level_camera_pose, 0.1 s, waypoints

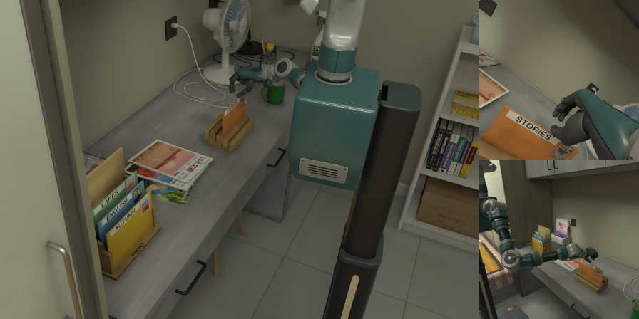R 35 862 1635, -41 89 19, -81 -45 38, 13, tips 15 33 124, 23 61 125, 7 60 125, -10 40 66, -22 39 60. Base. Camera 1808, 3 58 81, 100 -6 0
R509715659459589519419455538013t500500500i500500500m500500500r500500500l500500500 B500500500

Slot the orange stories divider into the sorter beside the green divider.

R509724658459589518419455538010t500503500i500497500m500497500
